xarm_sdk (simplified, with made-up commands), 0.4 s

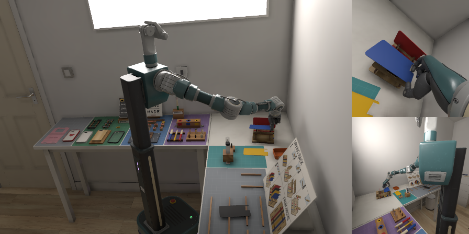R 605 -409 85, -12 -10 -99, 75 64 -16, 20, tips 17 22 108, 17 69 108, 6 45 63, -11 43 56, -22 42 51. Base. Camera -796 -1478 1115, 49 74 -46, 80 -59 -11
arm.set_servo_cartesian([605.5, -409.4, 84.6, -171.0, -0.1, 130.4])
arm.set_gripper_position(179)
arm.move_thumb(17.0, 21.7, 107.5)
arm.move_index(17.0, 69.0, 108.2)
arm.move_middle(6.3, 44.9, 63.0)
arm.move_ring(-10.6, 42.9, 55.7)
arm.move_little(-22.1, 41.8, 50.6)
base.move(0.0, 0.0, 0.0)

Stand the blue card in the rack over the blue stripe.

arm.set_servo_cartesian([604.1, -407.6, 72.7, -170.7, 0.3, 129.8])
arm.set_gripper_position(46)
arm.move_thumb(17.0, 37.6, 101.0)
arm.move_index(20.0, 52.9, 100.2)
arm.move_middle(6.4, 45.0, 63.0)
arm.move_ring(-10.8, 43.2, 55.3)
arm.move_little(-21.7, 41.8, 50.6)
